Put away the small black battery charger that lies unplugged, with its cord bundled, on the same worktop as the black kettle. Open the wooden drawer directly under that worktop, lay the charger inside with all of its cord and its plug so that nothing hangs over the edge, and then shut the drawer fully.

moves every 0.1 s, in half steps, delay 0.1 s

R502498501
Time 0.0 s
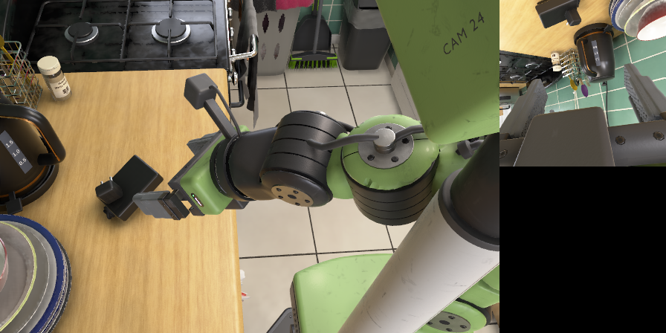C555 R475617326438568539444497417094e573561295

R508504507494506500500
R520514517485516501496
R531526527472528503500
R541538541461540504493
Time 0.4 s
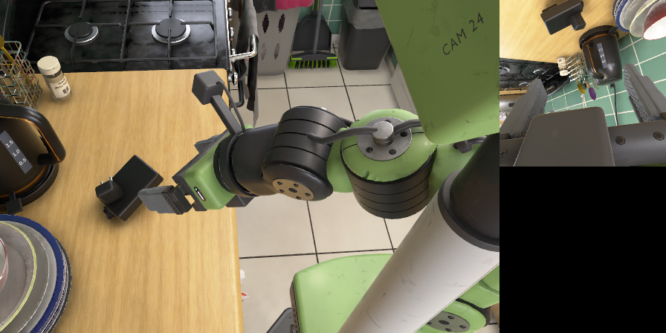C555 R477619329441571539437490423094e573561295

R548546550452550505500
R554552552447558505492
R558554553445562507500
R556556553445562507500
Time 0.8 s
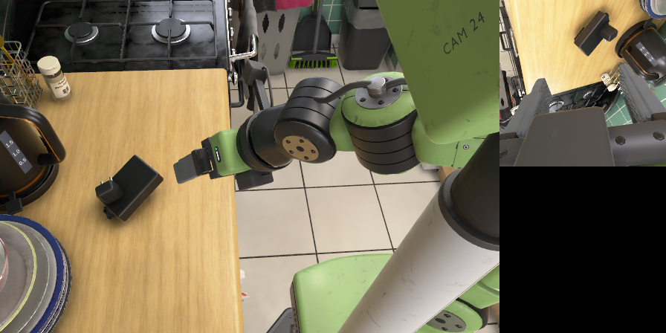C555 R487630339452582532415465461084e573561297

R552556552447562505500
R550554551449564506495
R548554546449566508500
R546554545449566508497
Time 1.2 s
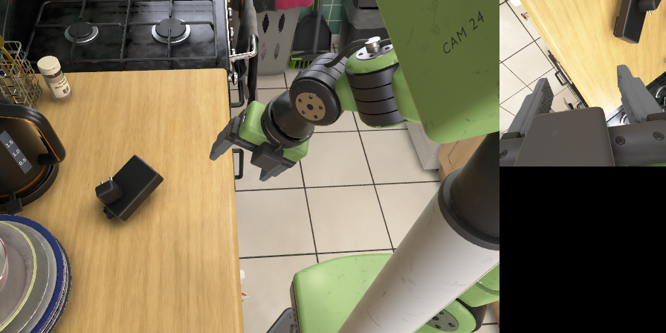C555 R497641349459589520411456513079e568561301

R542554544451566509500
R538556543451566507497
R535556539451566507500
R531556538451566509497
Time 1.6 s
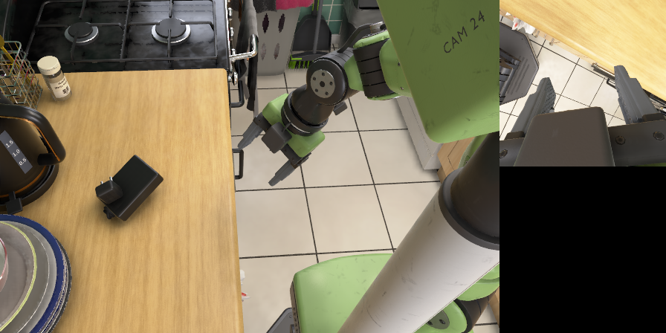C555 R507655360460591504440470574073e559562313

R528556537451566509500
R523556537451566509500
R521556537451566509500
R520556534451566509495
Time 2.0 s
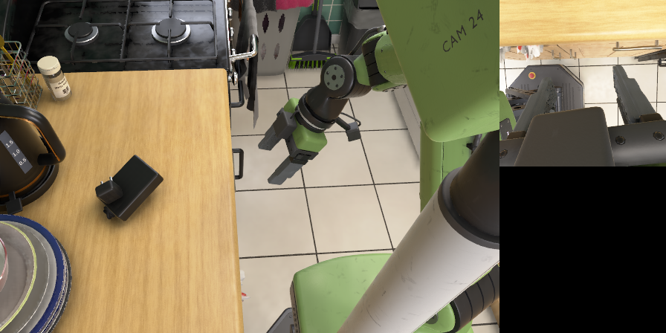C555 R512668368453588492487502599070e553569331

R516556533450566510500
R512556534450564510500e507566591
R510556533449564512500
R508556532449564512495
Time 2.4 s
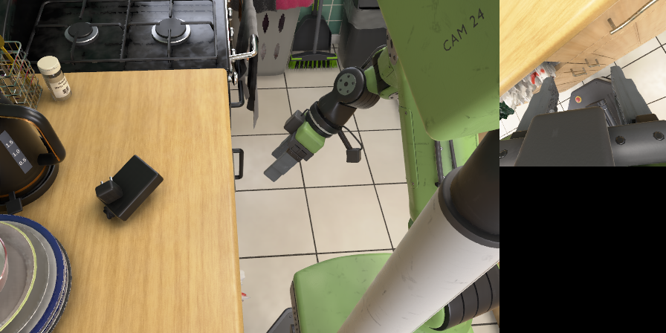C555 R515681376441580486532539586065e553581352

R507556534447564514500
R505556534446562515500
R504552531451558515500
R503544528457552515497
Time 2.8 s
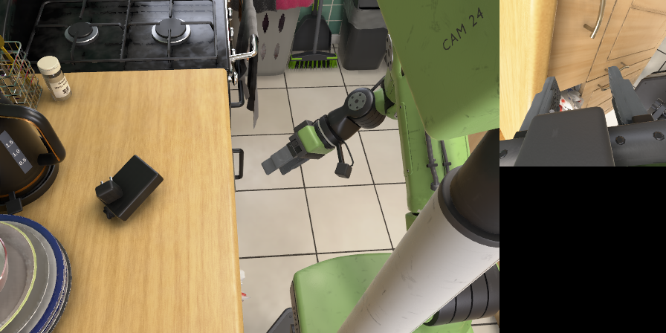C555 R516694384427567488558571541060e561599368

R502534524464540513500
R502526518473530510500
R503516510485518506500
R501504503495508503500
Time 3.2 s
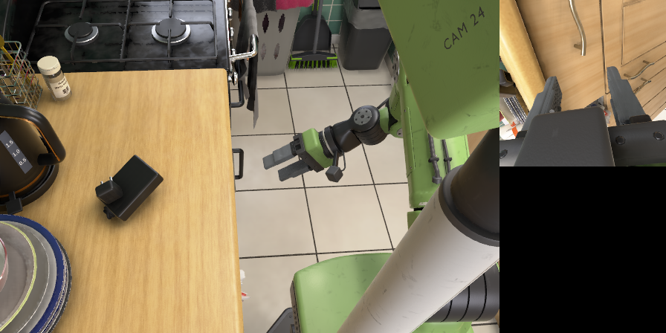C555 R516701389419558493558581508057e569612376

hold
hold
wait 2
R501496496
hold
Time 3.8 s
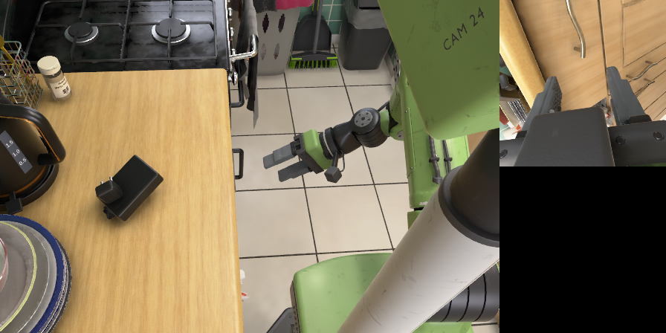C555 R516702389418557495557582504057e570613376

R503496497
hold
hold
R498498499500500500495
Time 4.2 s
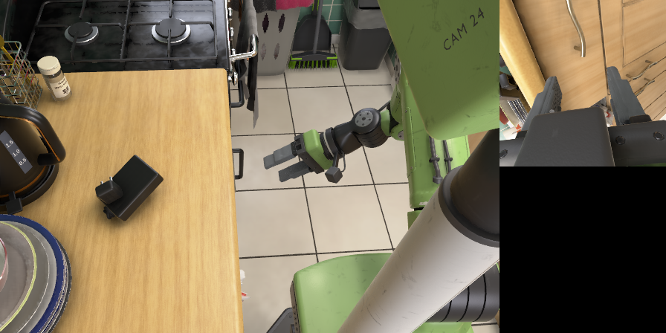C555 R517702389418558495557582504057e570613376

R487506508
R473516516500500500486
R459526528
R448532535500500500488
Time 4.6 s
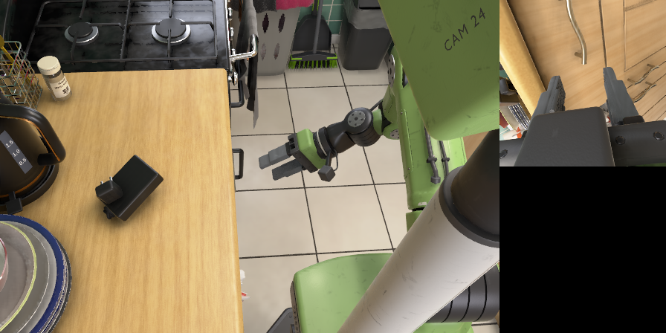C555 R512704392418558495557582503043e568615377

R438540532
R437542525502502501500
R442536514
R454530505e461536502
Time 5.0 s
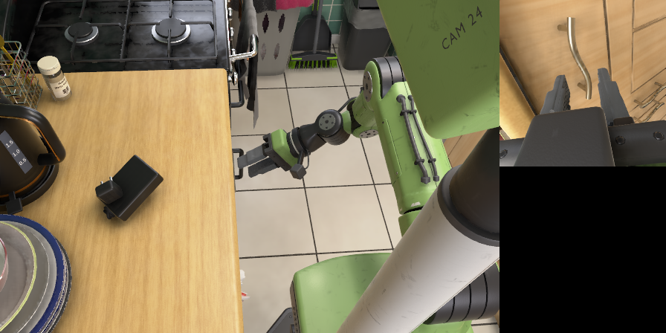C555 R499713398418557495557582504036e562626379

R468522502e470528500
R479514499500502500464
R488506498
hold
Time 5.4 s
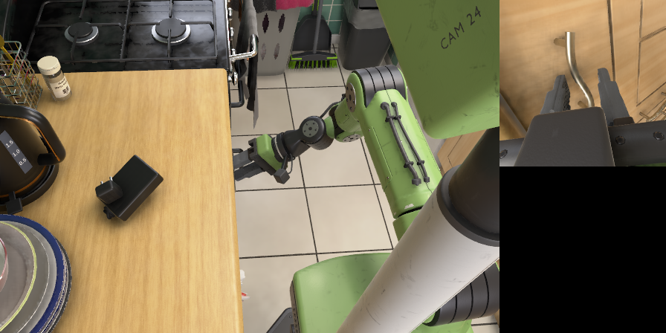C555 R492718399418557495557582503036e556632380

hold
hold
hold
hold
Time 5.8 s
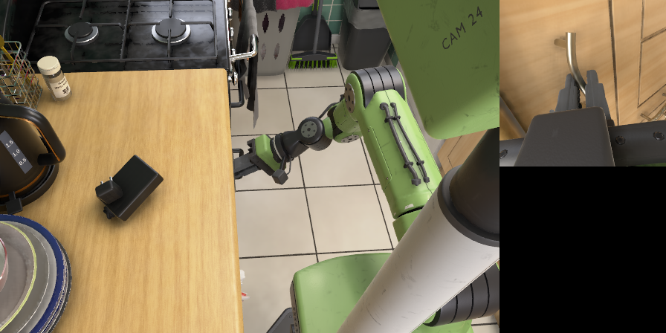C555 R492718399418557495557582503012e555632380

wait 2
R513498498
R534498501
R561498502
R585498504
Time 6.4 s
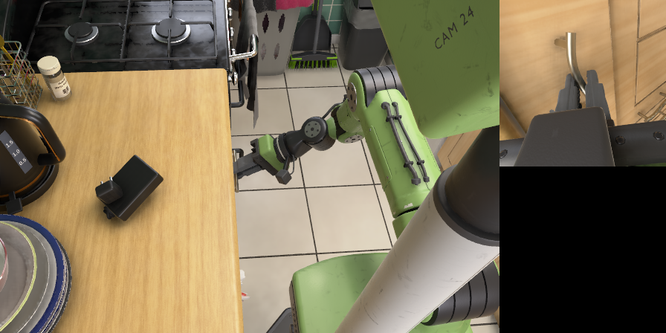C555 R495718399418557495557582503012e557632380

R597498506
R602498505
R602498505
R602498505
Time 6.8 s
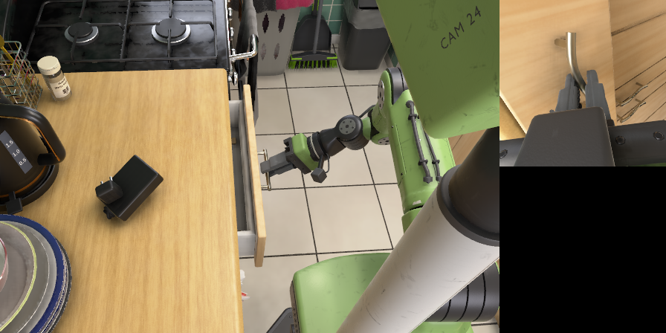C555 R516718400418557495557582504012e570632381

R602498505
R602498505
R602498505
R602498505
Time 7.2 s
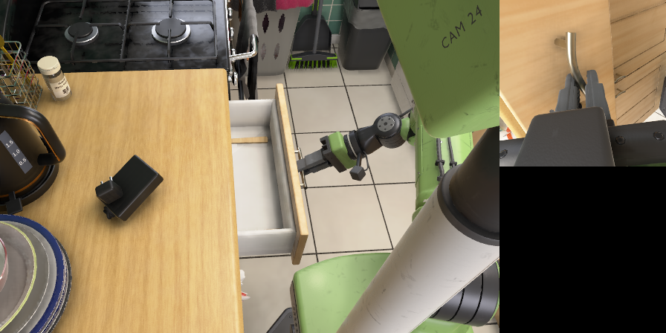C555 R537718402418557495557582504012e585634379

R600498504
R594498504
R577498503500500500500
R559498501
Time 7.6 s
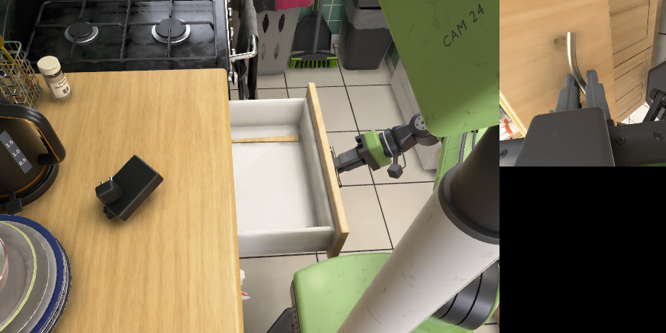C555 R558718403418557494557582503012e601639374

R536498500500500500528
R516498497
R503498497
hold
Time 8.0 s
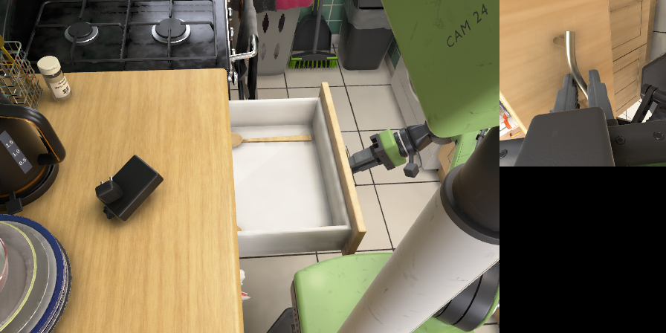C555 R565718403418557493557582503023e608643371

hold
hold
R498498499
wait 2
R517486499
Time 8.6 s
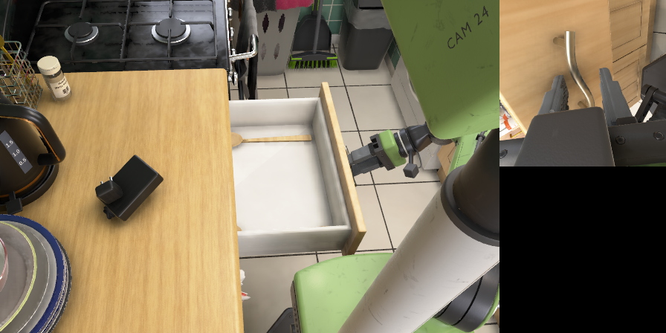C555 R565718403418557494557582503040e608643371

R532468500502498501504e531484483
R532442498506490500500e535462478
R523420493513480500512e526444479
R502404488521470501500e507426485
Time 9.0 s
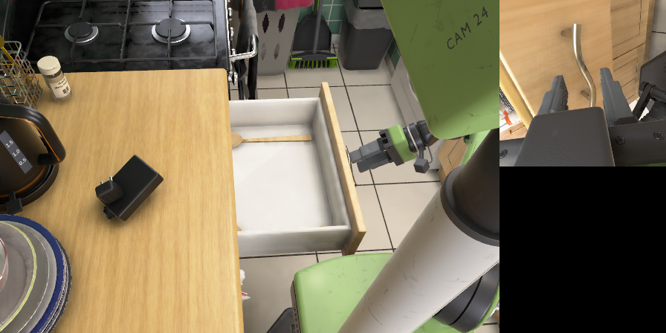C555 R570712403418557492557582507044e613639368

R478400484527462501508e485418495
R456408481529458501500e467416497
R438420477529458501507e454420504
R422436474529458501500
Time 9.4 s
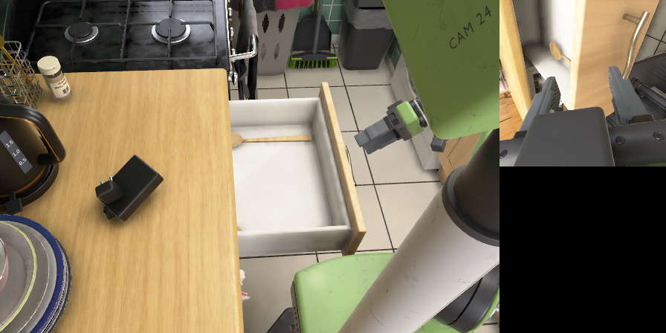C555 R566692401422560483551578536060e611622366

R410448472529458501508
R403456469527458501500
R400460470527458501507
R400460470529458501500
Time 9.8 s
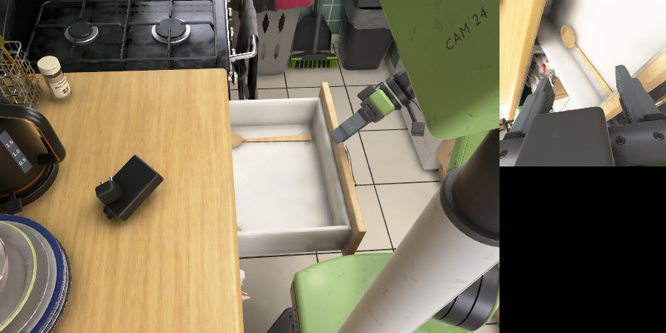C555 R550681396427563474537568563075e594606368

R400460470529460501507
R400462470530460500500
R400464470530458500505
R400468472529458501500
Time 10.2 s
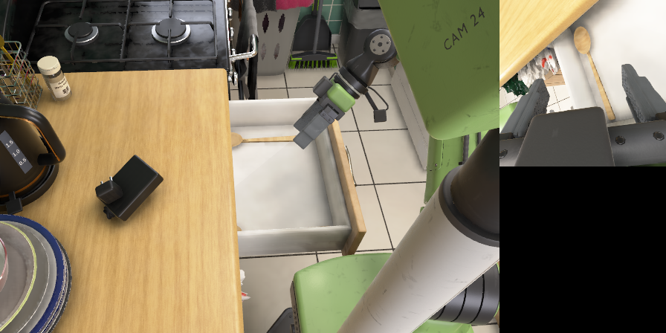C555 R525672389438571466510550586089e574594366

R398474472529460501500
R396478469529460501500
R395480468529460501500
R395482468529460501500
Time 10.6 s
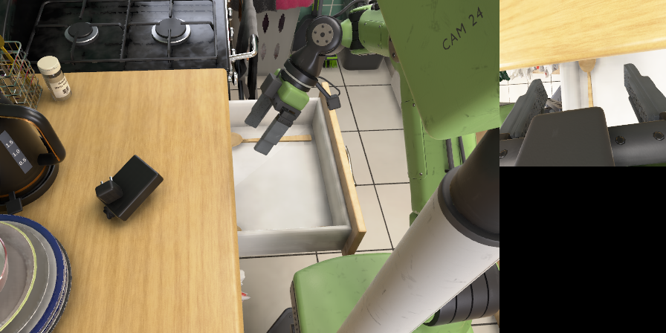C555 R502667383449578465481530594094e557589361

R393486468529460501500
R392488470529460501500
R394490470529460501500
R402490471527464501500
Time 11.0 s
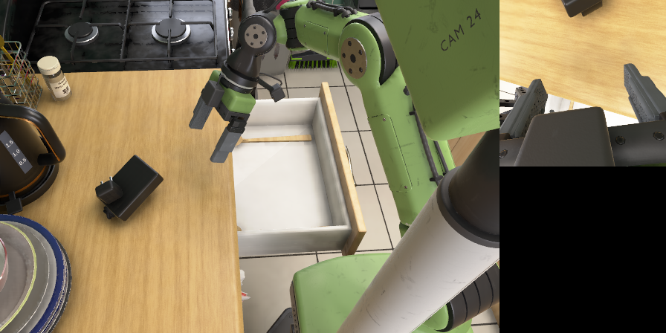C555 R478664377459586468452510587094e540590355

R415490475523470501500
R437492481518476502500
R456494487514482503500
R477496492
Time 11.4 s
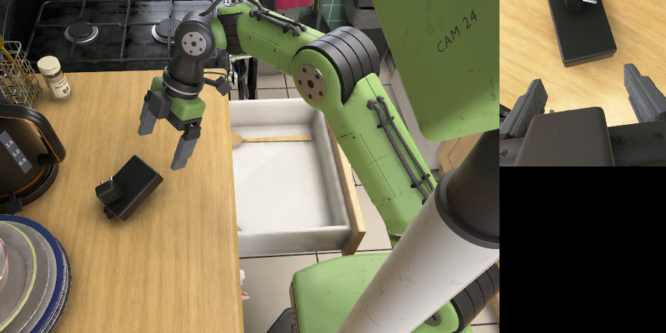C555 R459663372466590474432496574094e527595352

hold
hold
hold
hold
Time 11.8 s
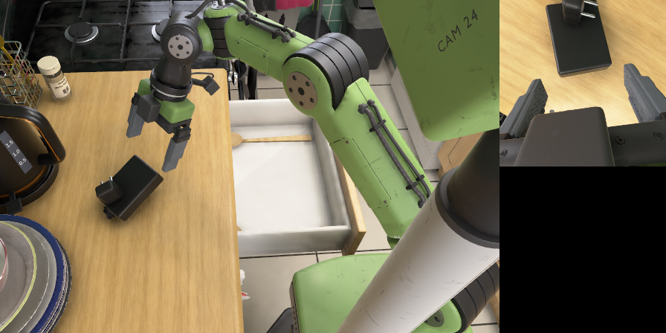C555 R456663371467591475430493571094e525596351

hold
R492504487
R479514476
R467526466
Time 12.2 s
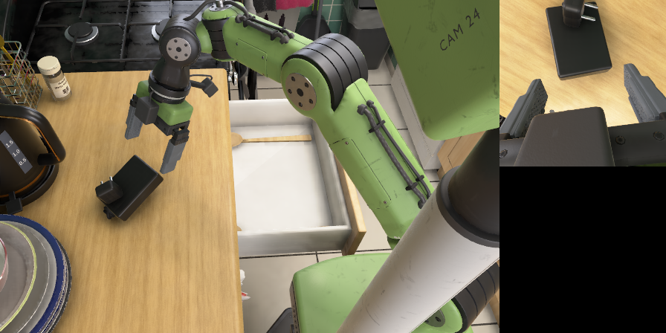C555 R455663371466591476430493571094e524596351

R462536462
R467546468
R477548475
R484542484
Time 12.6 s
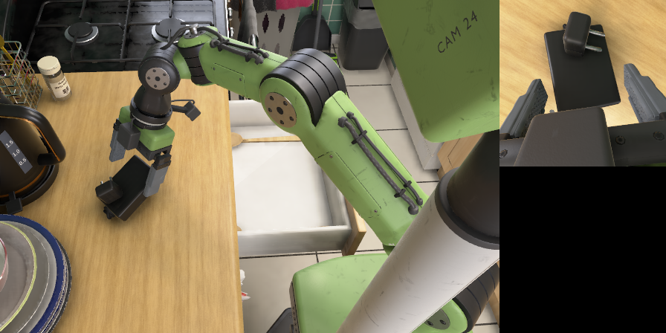C555 R447673363467591475430494571094e518600347

R489532488
R492526491
R494522492500498500460
R496512492502498501460
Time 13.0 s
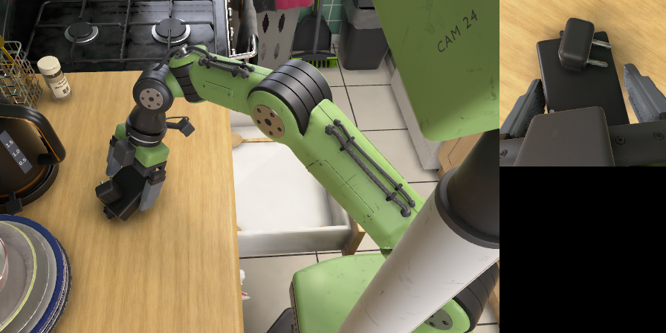C555 R444681361467591475430494571094e514603346

R499502496502500501460
hold
R503496499500500500460
R503496499500500500490
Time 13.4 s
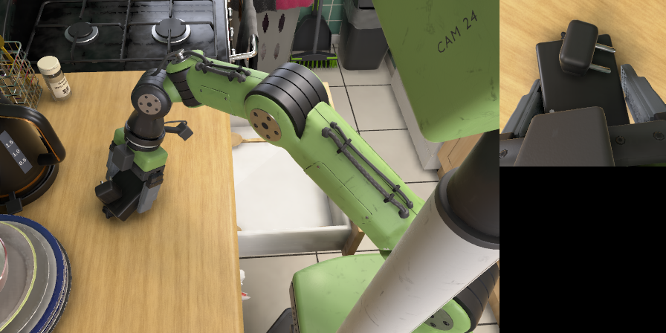C555 R443682360467591476429493571087e513604346

R503496499500500500490
R503496499500500500490
hold
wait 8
R508476501500504500500
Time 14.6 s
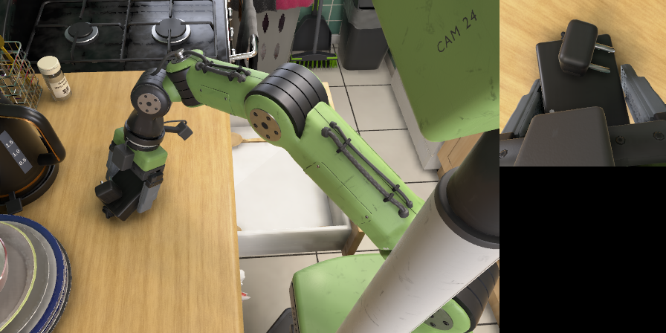C555 R443682361467591475429494570087e513605346

R513456505500508500500
R525434513501514503500
R541426522502524501500
R559442533500536500500
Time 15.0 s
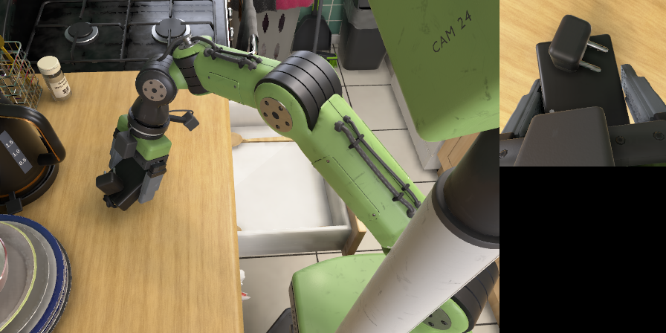C555 R447672363465591478435493576087e516599345

R572468542500544500500
R581484549500548500500
R581492549501550498500
R581496549501550498500
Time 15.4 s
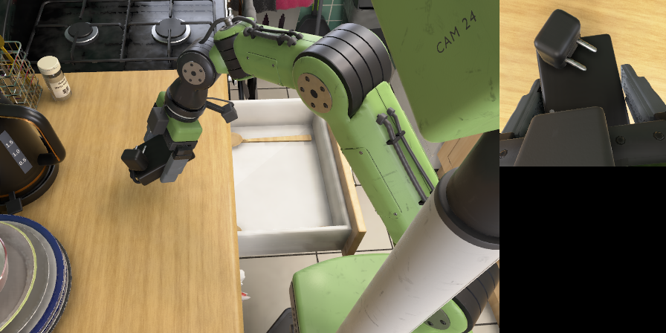C555 R462667371459591491464493593087e526585340

R581496547500548500500e529470482
R582494545500548500500
R583496543501548498500
R583498543501548498500
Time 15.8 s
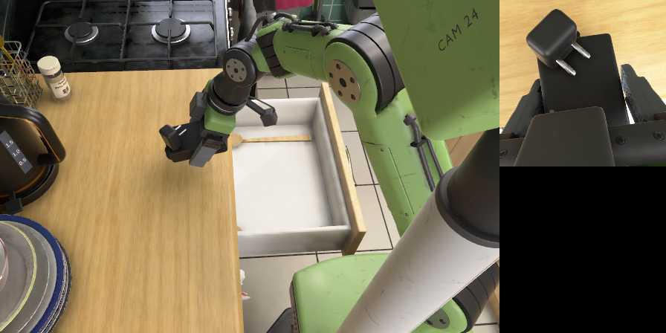C555 R478667382459591506500494600087e534578336

R583498543501548498500
R582496545501548498500
R583498543500548500500
R584508543500548500500
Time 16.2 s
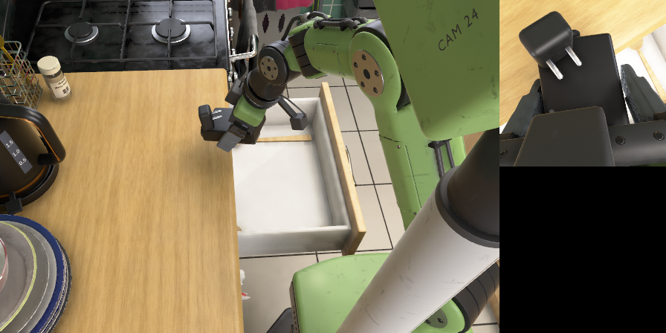C555 R496668391465591520536493593087e539574334

R581520542500546500500
R576536538500540500500
R564544530502534501500
R547540522502524501500
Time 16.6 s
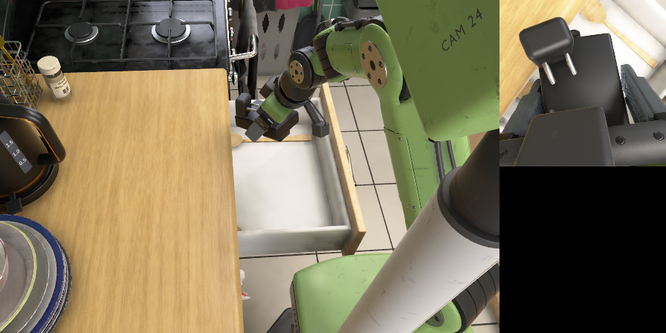C555 R513674400473591530564493577087e542575337

R531530515500514500500
R517514506500508500500
hold
hold
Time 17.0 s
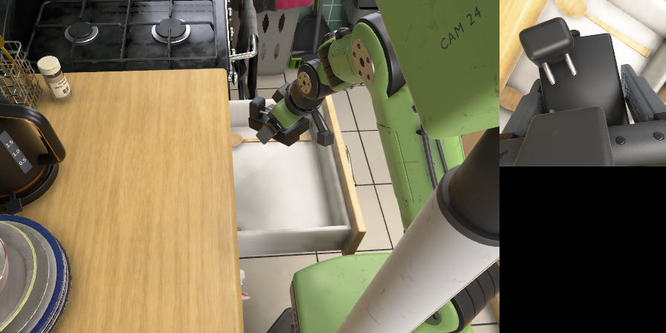C555 R518680404476591533571493570087e541578342

hold
hold
R503516497
R503540497
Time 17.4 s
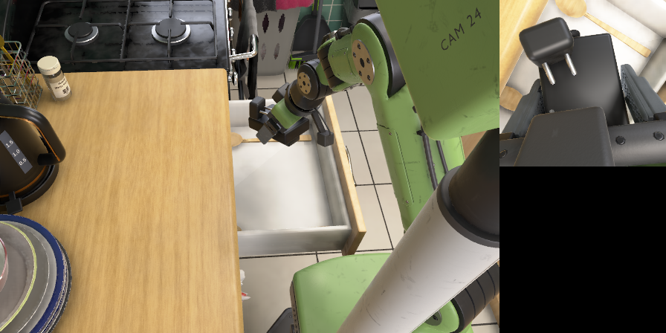C555 R518680403476591533571493570087e541578342

R503564499
R503580499
R501592496
R501594496e465572547
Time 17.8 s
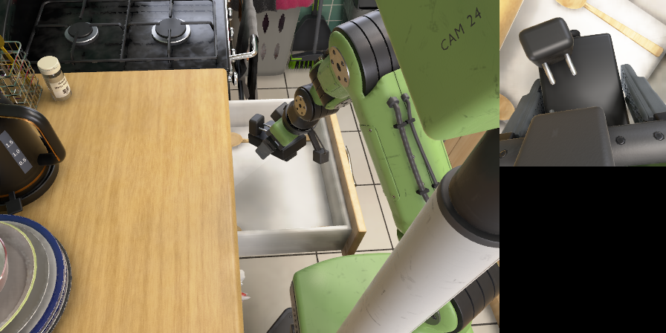C555 R518697404476591533571493570087e537586350

R501590496
R501584496
R501566496
R503548497
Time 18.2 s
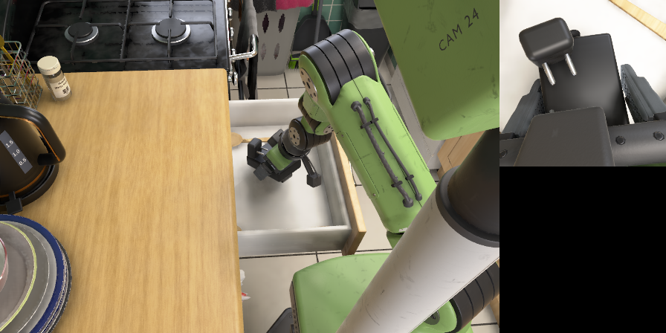C555 R518717403476591533571493570087e531601359

R503532497
R503524499500500500510
R503512499
R501502496
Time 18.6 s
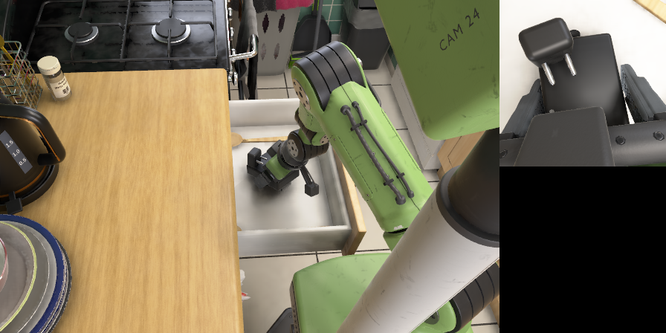C555 R518724403476591533571493570087e529609363

hold
hold
R503498499
hold
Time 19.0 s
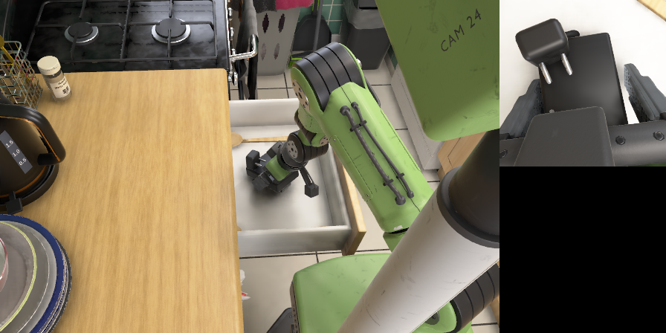C555 R518725403476591533571493570094e529610363

hold
hold
hold
hold
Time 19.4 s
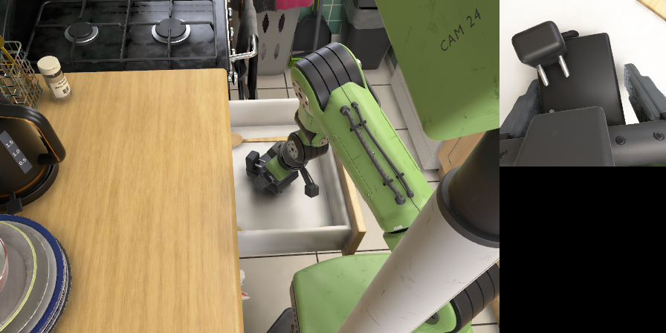C555 R518725403476591533571493570094e529610363

hold
hold
R504480495
R510458489
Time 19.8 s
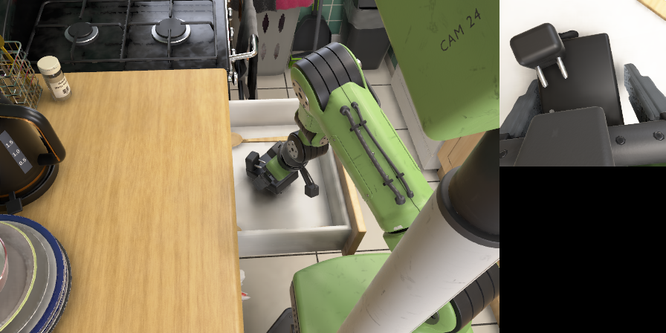C555 R518724403476591533571493570094e529610363

R515438482499500502500
R519422481497502503500
R527410484491506508500
R536404487485510514496
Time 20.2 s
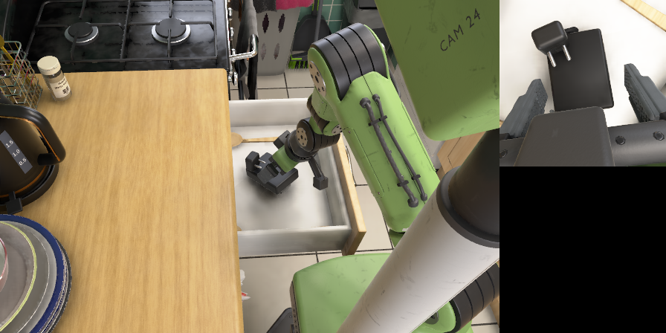C555 R521710400475591532572496569094e533598359

R549408491478514520500
R563420496473516525471
R576446500469518528500
R585472506469518530464
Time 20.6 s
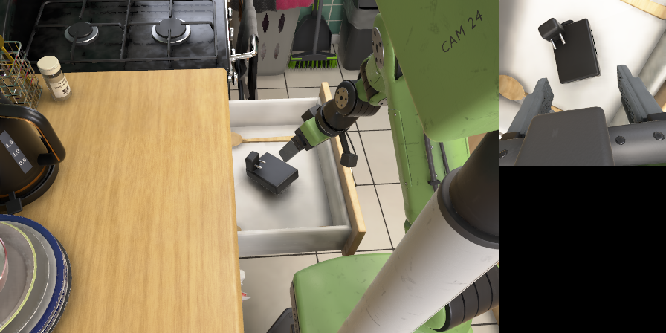C555 R533692398464591520578518559071e550585355

R590492509466520531500
R593500513466520531468
R594502511468520531500
R590506509469520530472
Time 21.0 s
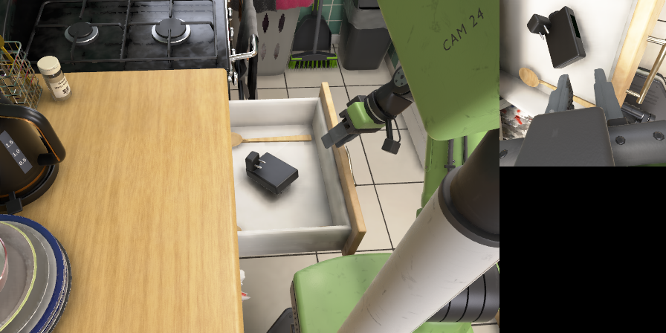C555 R552691401446584506579548539021e572590362

R577522509469520530500
R560542510469520530500
R533560507473516525500
R509568505481514519500
